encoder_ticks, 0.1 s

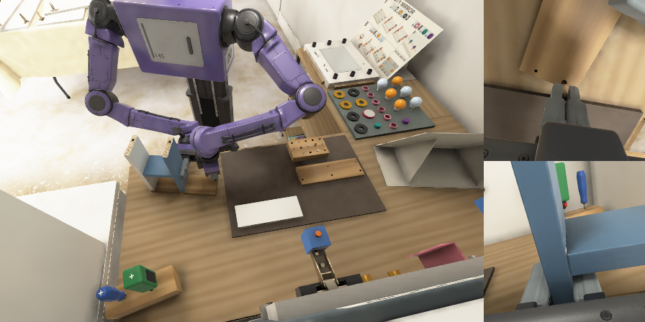R joints 45 11 73 95 -84 110 70, 450 69 101, 99 13 0, 13 -99 0, 20. L joints 50 54 106 118 29 104 142, 402 181 58, 0 0 -100, -93 -38 0, 6. Torso joints 831. Base. Camera 806 388 799, -54 -13 -83, -21 98 -2
2561,2172,2877,3127,1092,3302,2847,20,2613,2657,3253,3391,2377,3229,3664,6,831,0,0,2048

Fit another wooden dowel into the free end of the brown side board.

2560,2172,2875,3126,1089,3303,2838,0,2611,2658,3253,3390,2377,3226,3664,0,831,0,0,2048
